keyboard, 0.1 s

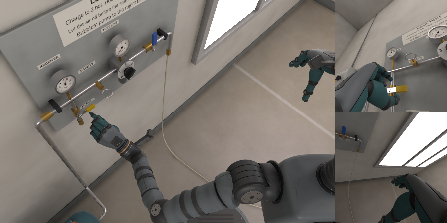R 423 540 430, 0 100 0, -2 0 100, 96, tips 15 -12 123, 21 106 124, 4 106 125, -13 107 122, -28 104 102. L -183 827 438, -72 0 70, 26 93 27, 23, tips 15 -21 124, 15 -73 125, 6 -44 74, -10 -40 66, -21 -39 60. Camera 1866, 8 87 49, 100 -9 0

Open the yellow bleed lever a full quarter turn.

R> w1 L> a7 w8 x1
